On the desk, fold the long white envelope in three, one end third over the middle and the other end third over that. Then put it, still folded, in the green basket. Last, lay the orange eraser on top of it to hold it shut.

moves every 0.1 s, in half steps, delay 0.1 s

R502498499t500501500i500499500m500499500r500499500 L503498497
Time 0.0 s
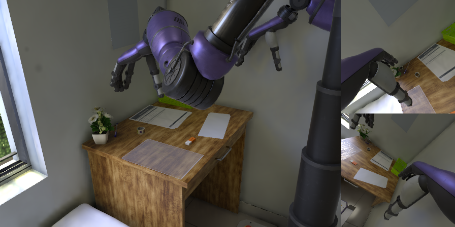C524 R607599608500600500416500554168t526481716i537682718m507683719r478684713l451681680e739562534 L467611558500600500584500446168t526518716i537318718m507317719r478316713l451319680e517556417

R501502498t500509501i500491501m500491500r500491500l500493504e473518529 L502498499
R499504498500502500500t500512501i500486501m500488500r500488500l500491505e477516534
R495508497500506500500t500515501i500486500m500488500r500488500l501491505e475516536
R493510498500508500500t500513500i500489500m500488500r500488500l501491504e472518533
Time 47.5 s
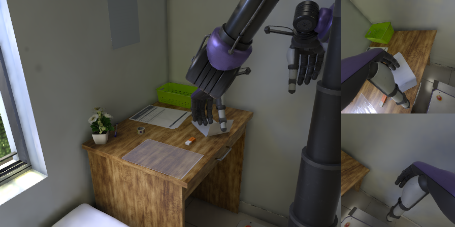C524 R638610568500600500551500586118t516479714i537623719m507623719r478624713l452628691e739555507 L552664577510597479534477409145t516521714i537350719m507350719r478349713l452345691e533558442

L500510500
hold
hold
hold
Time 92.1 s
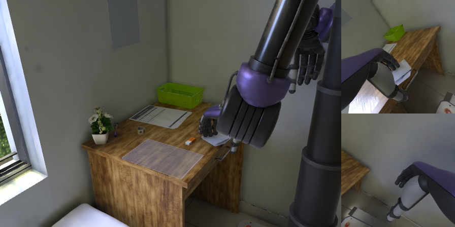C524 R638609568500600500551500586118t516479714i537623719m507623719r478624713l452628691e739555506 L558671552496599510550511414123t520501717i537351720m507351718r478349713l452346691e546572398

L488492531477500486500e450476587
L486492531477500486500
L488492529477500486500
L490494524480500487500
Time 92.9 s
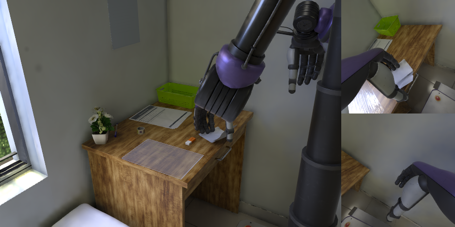C524 R638610568500600500551500586118t516479714i537623719m507623719r478624713l452628691e739555506 L555667561509599489549486414122t520501717i537352719m507352719r478349713l452346691e536566421

L501506496
hold
Lt503483500
Lt505466502
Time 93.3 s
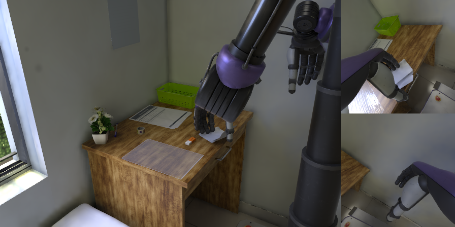C524 R638610568500600500551500586118t516479714i537623719m507623719r478624713l452628691e739555506 L555667560509599489549486414122t520500717i537352720m507352719r478349713l452346691e537566421

Lt503470502
Lt503470500
Lt503470497
Lt504470496
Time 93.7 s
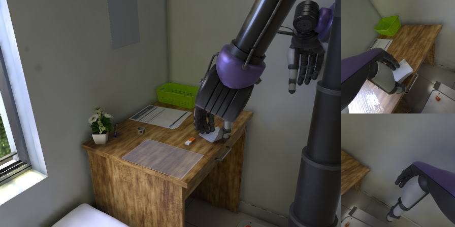C524 R638609568500600500551500586118t516479714i537623719m507623719r478624713l452628691e739555506 L555667560509599489549486414083t525461719i537352720m507352719r478349713l452346691e537566420

Lt505471495
Lt505474494
Lt504475494
Lt504476493
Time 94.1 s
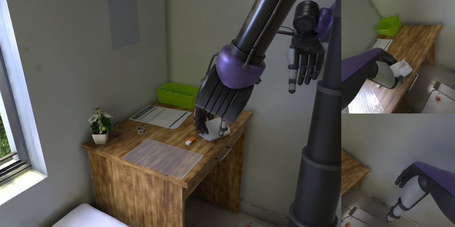C524 R638609568500600500552500586118t516479714i537623719m507623719r478624713l452628691e739555506 L555667560509599489549486414047t531425713i537352720m507352719r478349713l452346691e537566420

hold
hold
hold
hold
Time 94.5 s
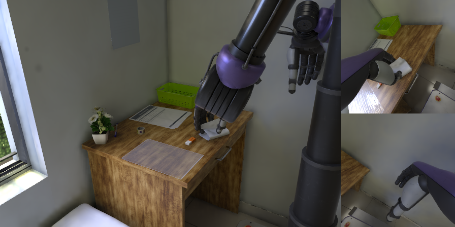C524 R638609568500600500551500586118t516479714i537623719m507623719r478624713l452628691e739555506 L555667560509599489549486414028t534406707i537351720m507352719r478349713l452346691e537566420

L505510494506500505500
L505514490515500510500
L510520485523500514500
L510524483527500515500
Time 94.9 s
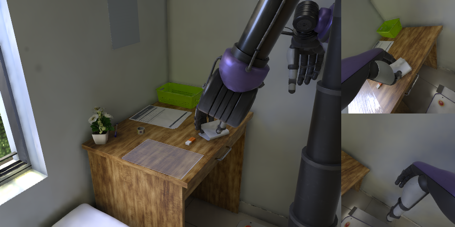C524 R638610568500600500551500586118t516479714i537623719m507623719r478624713l452628691e739555506 L555669560504600497550496413029t534405707i537350720m507350719r478349713l452346691e538568416

L511526482530500516500e534518446
L510526483530498518500e540516451
L510526485530498518500e548516459
L509528487528500517500
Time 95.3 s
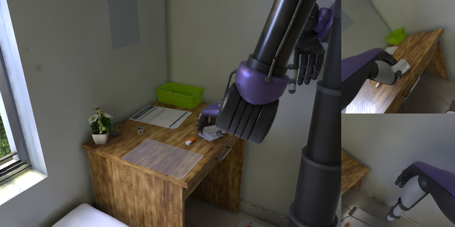C524 R638609568500600500552500586118t516479714i537623719m507623719r478624713l452628691e739555506 L555672559491598520549522415027t534404706i537350720m507349719r478349713l452346691e547572402

L507530488525500516500
L505528490520500513500
L507522494510500507500
hold
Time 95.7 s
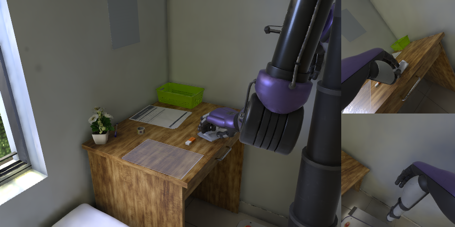C524 R638609568500600500552500586118t516479714i537623719m507623719r478624713l452628691e739555506 L556675558482591538545542421021t535397702i537350720m507350719r478348713l452346691e558575394

L502512499
hold
hold
L501492498
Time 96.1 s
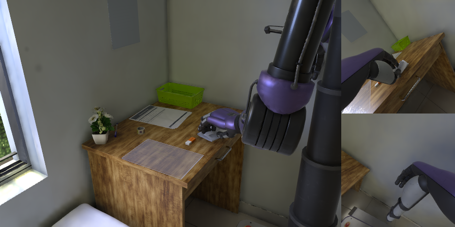C524 R638610568500600500552500586118t516479714i537623719m507623719r478624713l452628691e739555506 L556676558482591538545542421020t535397702i537350720m507350719r478348713l452346691e559575393

L501472498
L504452499
L504438499e474494497
L502434499e470492498
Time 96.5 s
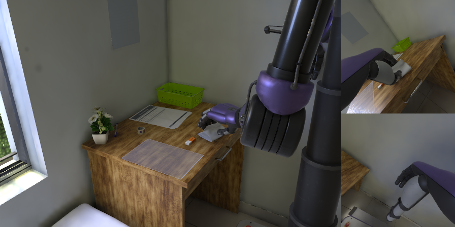C524 R638610568500600500551500586118t516479714i537623719m507623719r478624713l452628691e739555506 L556668558482591537545541421028t534404706i537350720m507350719r478348713l452346691e558575391

L500436500e471492500
L502444501e474494503
L502456499e476496505
L504476499e484496509
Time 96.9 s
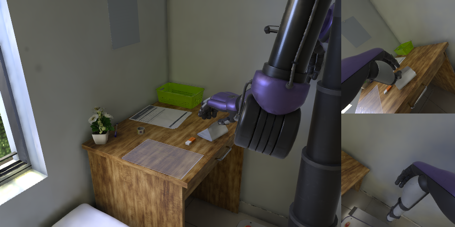C524 R638610568500600500551500586118t516479714i537623719m507623719r478624713l452628691e739555506 L556655558482591537545541421028t534404707i537350720m507350719r478348713l452346691e554574388

L502492499e487498512
Le489498514
hold
hold
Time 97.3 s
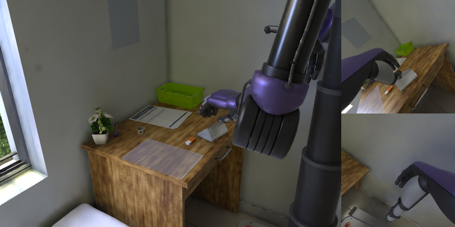C524 R638609568500600500551500586118t516479714i537623719m507623719r478624713l452628691e739555506 L556654558482591537545541421028t534404707i537350720m507350719r478349713l452346691e553573388

Lt498512506
Lt498523508
Lt498524507
Lt498522505
Lt497523504
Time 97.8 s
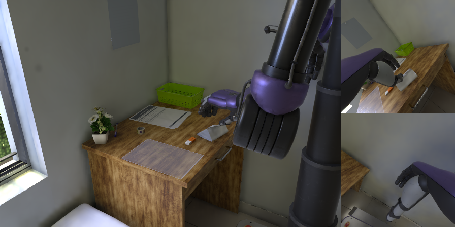C524 R638610568500600500552500586118t516479714i537623719m507623719r478624713l452628691e739555506 L556653558482591537545541421048t532424714i537350720m507350719r478349713l452346691e553573388

Lt496523503
Lt496523502
Lt497522501
Lt497522500
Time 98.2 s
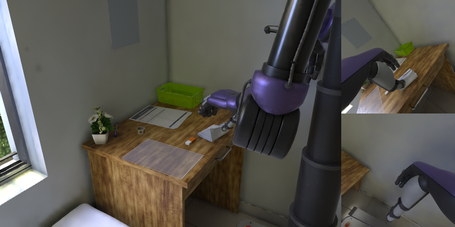C524 R638609568500600500552500586118t516479714i537623719m507623719r478624713l452628691e739555506 L556653558481591537545541421076t528452718i537350720m507350719r478348713l452346691e553573388

Lt497522499
hold
hold
Lt499503500
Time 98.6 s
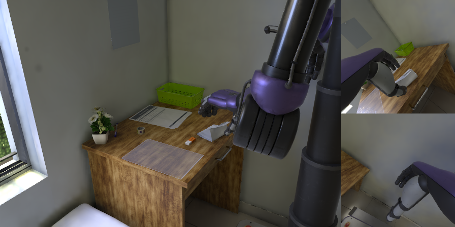C524 R638610568500600500552500586118t516479714i537623719m507623719r478624713l452628691e739555506 L556653558482591537545541421102t524478718i537350720m507350719r478349713l452346691e553573388

hold
L499500504495496497500
L493502512489494491500
L490502522481490485500
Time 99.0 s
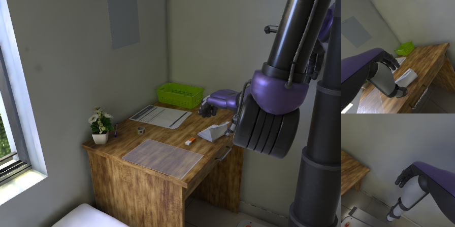C524 R638609568500600500551500586118t516479714i537623719m507623719r478624713l452628691e739555506 L556654559483592534547539421105t523481718i537350720m507350719r478349713l452346691e554574389

L485504527474488481500
L486502529471488479500e472492596
L483502528472486481500e472488598
L485504527474486481500
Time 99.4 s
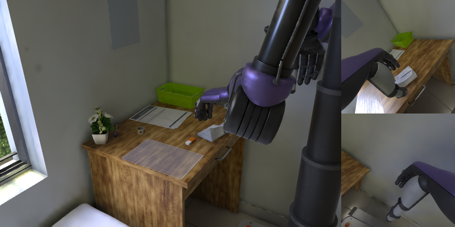C524 R638609568500600500551500586118t516479714i537623719m507623719r478624713l452628691e739555506 L553656563495599515559515421105t523481718i537350720m507350719r478349713l452346691e551573403

L485506527474488481500
L485512527474490483500
L484518525477490484500
L489524518484492488500
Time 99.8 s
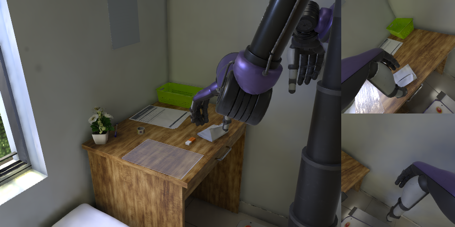C524 R638609568500600500551500586118t516479714i537623719m507623719r478624713l452628691e739555506 L550659568510599493566488426105t523481718i537350720m507350719r478349713l452346691e549570422

L494526508492496494500
L496526501498498499500
L498524501500500500500
L498514499
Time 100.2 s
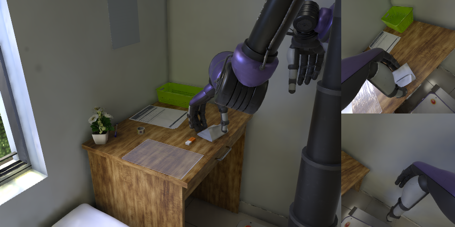C524 R638609568500600500551500586118t516479714i537623719m507623719r478624713l452628691e739555506 L549665570518597485567477429105t523481718i537350720m507350719r478349713l452346691e550568433

Li500499500
Li500497500m500498500
Li500495500m499497500
Lt501496500i500494500m499496500
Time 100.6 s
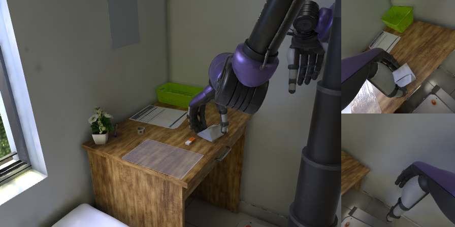C524 R638610568500600500551500586118t516479714i537623719m507623719r478624713l452628691e739555506 L549666570517598486567478429104t523481718i537351719m507351719r478349713l452346691e550568433

Lt504473500m499496500
Lt503476501m500497501
L501504496t503477500i501497499m501499501
Lt503478499i501500499m502502501
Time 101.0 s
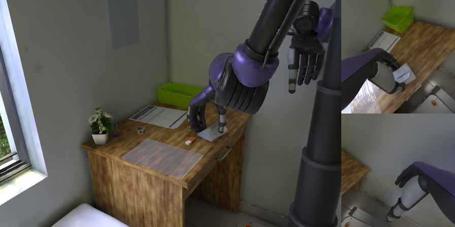C524 R638610568500600500551500586118t516479714i537623719m507623719r478624713l452628691e739555506 L549666570517598486567479429085t526459718i537347720m506348719r478349713l452346691e550568433

Li501504500m502503501
Li500504500m502504500
Lm501504500
Li499500500m499502499
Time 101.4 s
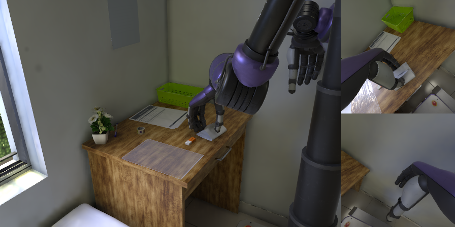C524 R638610568500600500551500586118t516479714i537623719m507623719r478624713l452628691e739555506 L549666570516598486567479429062t529440717i538350719m509351719r478349713l452346691e550568433

Lm497500499
Lm496497500
Li499500501m499497500
Lt499500500
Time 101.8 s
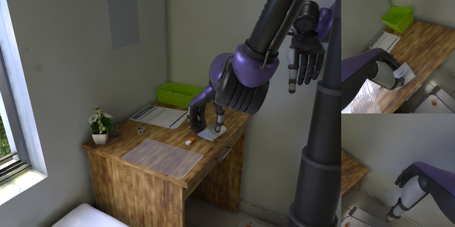C524 R638609568500600500551500586118t516479714i537623719m507623719r478624713l452628691e739555506 L549666570517598486567479429062t529439717i537350719m505351719r478349713l452346691e550568433

Li500500501m503498500
L504508493504500507500m501500500
L507514490513498515500e503506480
L514520485521498521500i501499500
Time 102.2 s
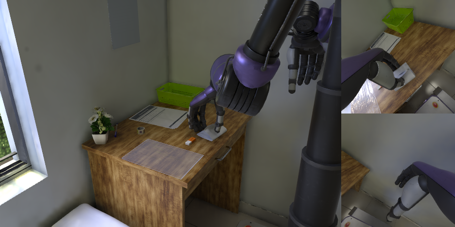C524 R638610568500600500551500586118t516479714i537623719m507623719r478624713l452628691e739555506 L549667570513599489568483428063t528439717i537351720m507349719r478349713l452346691e551569432

L514522483524500524500i501498499
L514522485523502522500i501498498
L513522488520502519500i500499499
L507526490512500513500i499500500
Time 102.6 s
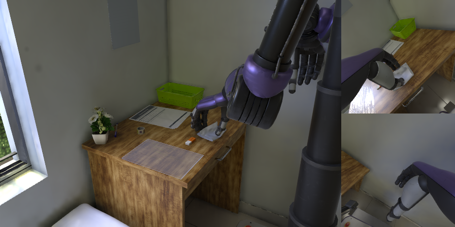C524 R638609567500600500552500586118t516479714i537623719m507623719r478624713l452628691e739555506 L551669569497600507569507428063t526439717i538349719m507350719r478349713l452346691e556573420

Lt502501501i499501501
Lt502502501
hold
hold
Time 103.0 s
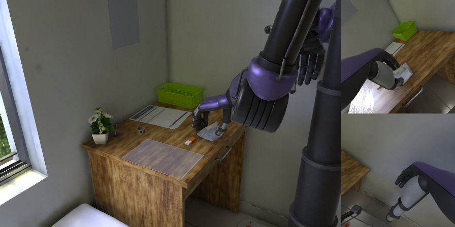C524 R638610567500600500551500586118t516479714i537623719m507623719r478624713l452628691e739555506 L551669569494599510568511428060t526437716i537350719m507350719r478349713l452346691e558574417

L498510494503500503500
L498492494
L499470498e487496504
L502450499e481494506
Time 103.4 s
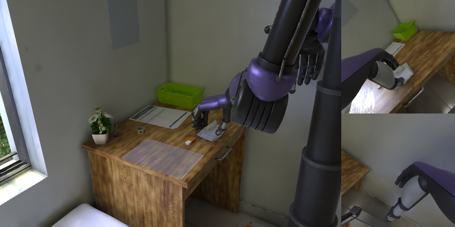C524 R638610568500600500551500586118t516479714i537623719m507623719r478624713l452628691e739555506 L551668568494599510568512428061t528438717i537350719m507350719r478349713l452346691e558574416

L504442499t500502501e481494506
L504442499e482494509
L502442499e482494511
L500442500e481492514
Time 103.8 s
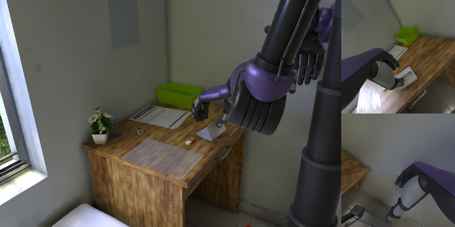C524 R638609568500600500552500586118t516479714i537623719m507623719r478624713l452628691e739555506 L551656568493599511568513428064t528440718i537350719m507350719r478349713l452346691e555574414

L502450499e482492516
L502462501
L502480499
hold
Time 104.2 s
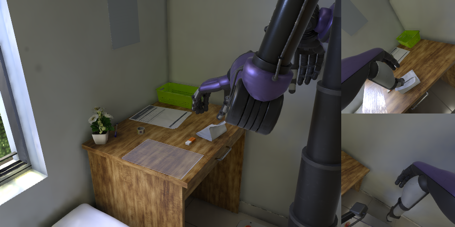C524 R638609568500600500552500586118t516479714i537623719m507623719r478624713l452628691e739555506 L551646568493599511568513428064t528440718i537350719m507350719r478349713l452346691e554573414

hold
hold
hold
hold
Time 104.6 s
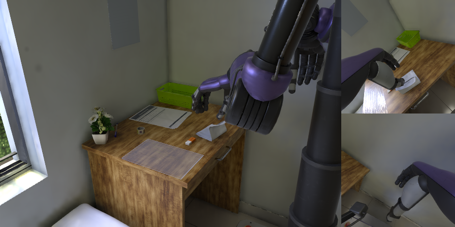C524 R638609568500600500551500586118t516479714i537623719m507623719r478624713l452628691e739555506 L551646568493599511568513428064t528440718i537350719m507350719r478349713l452346691e554573414

hold
hold
hold
L506498498t498504500i500501500m500501500r500502500l500502500
L507498496t498501500i500510500m500510500r500510500l500510500
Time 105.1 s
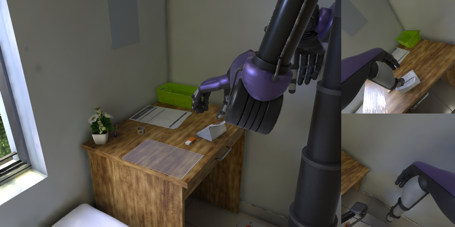C524 R638609568500600500552500586118t516479714i537623719m507623719r478624713l452628691e739555506 L551646568493599511568513428064t528440718i537350719m507350719r478349713l452346691e554573414

L508498493i500512500m500512501r500512500l500512500
L512500490499502498500t499500500i500512500m500512500r500512500l500511500
L515498487i500512500m500512500r500512500l500511500
L514498485498502499500t501500500i500512500m500512500r500512500l500511500
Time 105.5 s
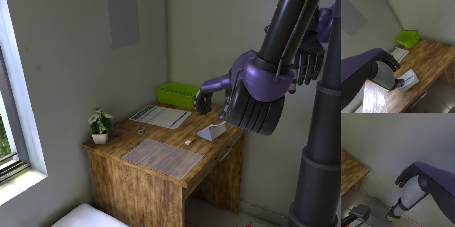C524 R638610568500600500551500586118t516479714i537623719m507623719r478624713l452628691e739555506 L553646567494599511568512427053t526442718i537363720m507363719r478362713l452359691e554573413

L518500484498504499500t500504500i500512500m500512500r500512500l500511500
L520500484498504499500i500512500m500512500r500512500l500511500
L522498481498504499500t500504500i500512500m500512500r500512500l500511500
L522498481498504499500t500503500i500513500m500512500r500513500l500511500e486496502
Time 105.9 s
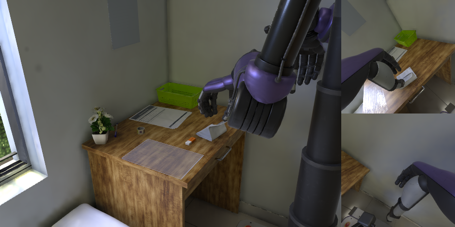C524 R638610568500600500551500586118t516479714i537623719m507623719r478624713l452628691e739555506 L557646563495599509566510426040t526445718i537379720m507379719r478378713l452374691e555574410

L522498481498504499500i500513500m500512500r500513500l500512500
L520498484498504499500i500508500m500507500r500507500l500508500
L522498481497504497500t501490498i500503499m500501499r500504500l500505500
L522500481t500497500i500504500m500503500r500504500l500503500
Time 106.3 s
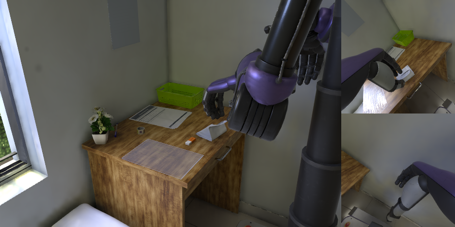C524 R638610568500600500551500586118t516479714i537623719m507623719r478624713l452628691e739555506 L561645560496600508564509424029t526447718i537393720m507392719r478391713l452387691e554574408

L522498481498504499500t500496500m500505500l500504500
L522498481496504499500t500499501m500504500
L520500482495504497500t501493498i500504498
L520502484t502480494i500511496m500504498e485496506
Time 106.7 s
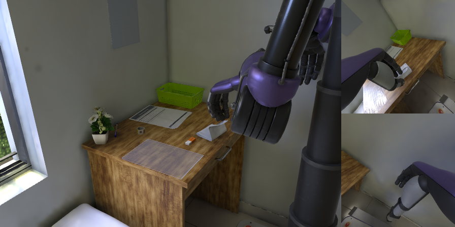C524 R638609568500600500552500586118t516479714i537623719m507623719r478624713l452628691e739555506 L565645555498600506562506422019t526441718i537396720m507395719r478395713l452391691e555574405

L517506487498502499500t500497499i500502499m500501500
L516510489t500493498i500503499m500503499
L510516493t500491497i499504499m500503499
L505518496t501490497i500505499m500503499
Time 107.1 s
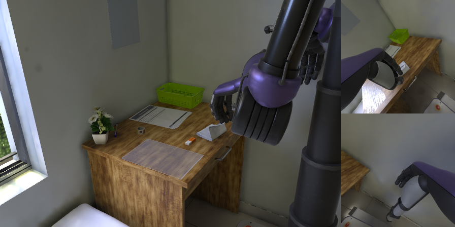C524 R638609568500600500552500586118t516479714i537623719m507623719r478624713l452628691e739555506 L569647553499600505561505421004t527431715i537402717m507398718r478395713l452392691e555574403

L501518498t499512504i500493503m500497502
L500518500m500496502
L500518500502498499500
L501516502
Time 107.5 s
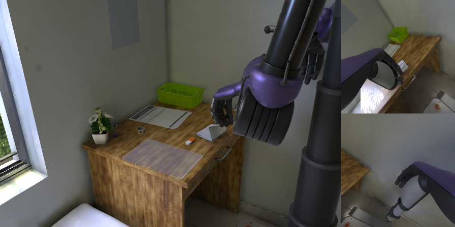C524 R638609568500600500552500586118t516479714i537623719m507623719r478624713l452628691e739555506 L569652553499600505561504421014t526438717i536397720m507396719r478395713l452392691e556575403

L500516500502498501500
L498514501
L498512501
L499510502
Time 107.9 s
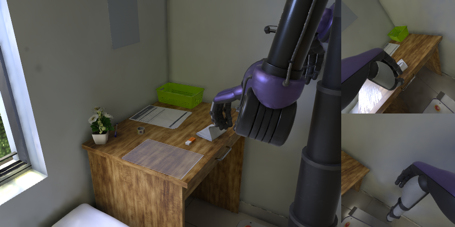C524 R638610568500600500551500586118t516479714i537623719m507623719r478624713l452628691e739555506 L568655553499600506562505422017t526440718i536397720m507396719r478395713l452392691e558575403

L500508500500498500500
L500504500
L495502506
L491500511e482496524
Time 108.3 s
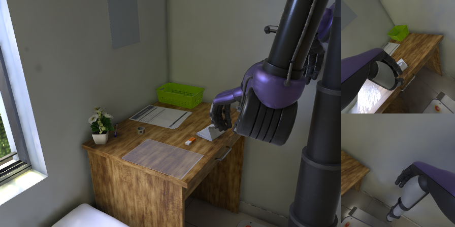C524 R638609568500600500551500586118t516479714i537623719m507623719r478624713l452628691e739555506 L568657554499600506563505422017t526440718i536397720m507396719r478395713l452392691e558575403

L486500515501498502500e481494526
L483500513
L485502513500498500500
L486502515
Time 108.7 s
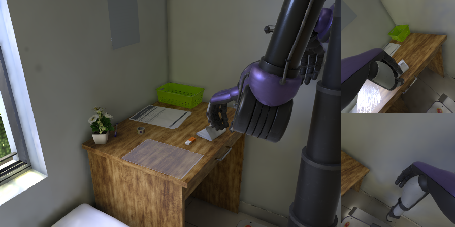C524 R638610568500600500551500586118t516479714i537623719m507623719r478624713l452628691e739555506 L564657557498600505564505423017t526440718i536397720m507396719r478395713l452392691e557574407

L486502517
L486502515500498500500
L486502515
L486504515502498501500
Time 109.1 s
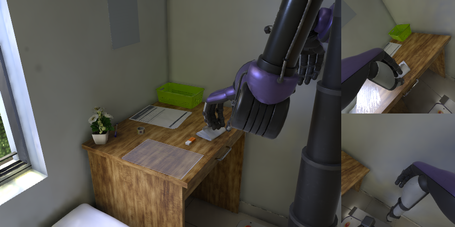C524 R638610568500600500551500586118t516479714i537623719m507623719r478624713l452628691e739555506 L561658561499600505565504424017t526440718i536397720m507396719r478395713l452392691e556574410

L485504513
L488504510
L495500506
hold
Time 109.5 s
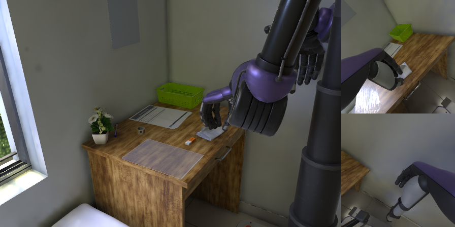C524 R638609568500600500552500586118t516479714i537623719m507623719r478624713l452628691e739555506 L557660564498600505565505424017t526440718i536397720m507396719r478395713l452392691e556574413

hold
hold
L495504506500498500500e486494523
L489506512
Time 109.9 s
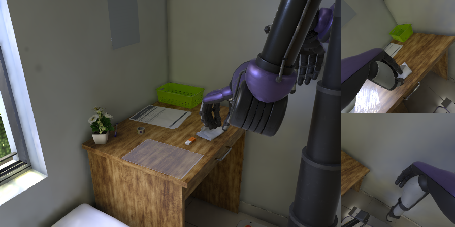C524 R638609568500600500552500586118t516479714i537623719m507623719r478624713l452628691e739555506 L557660564498600506565506424017t526440718i536397720m507396719r478395713l452392691e556574413

L486508515500498500500
L486506515500498500500
L487510512500498500500
L489510512502498501500
